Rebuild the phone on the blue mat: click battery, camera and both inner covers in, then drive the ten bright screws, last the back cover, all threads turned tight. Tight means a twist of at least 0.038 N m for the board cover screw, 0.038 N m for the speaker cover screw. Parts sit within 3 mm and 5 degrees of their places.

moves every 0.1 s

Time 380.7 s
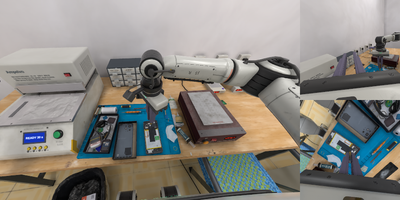C546 R502603314500600500436500577009e576541306 L410535300561499579579500439024e382514176 E495546

R499500500500441500500
R499500500500442500500
R500500500500442500500
R500500500500446500500
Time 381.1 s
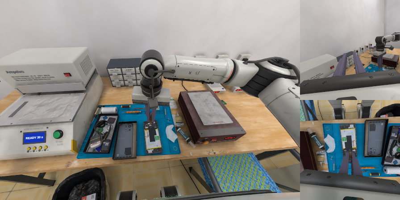C546 R502603314500600500401500510009e576541306 L410535300561499579579500439024e382514176 E495546

R500501500500466499500
R500503500500492499500
R501502500500523500500
R501501500500547500500
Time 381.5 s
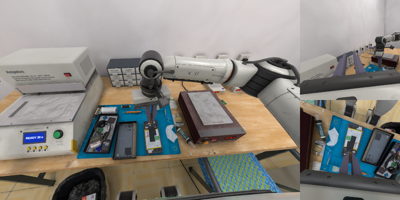C546 R502603314500600500401500484009e576541306 L410535300561499579579500439024e382514176 E495546

R501502500500557500500
R500502500500558500500
R500502500500558500500
R501502500500559500500
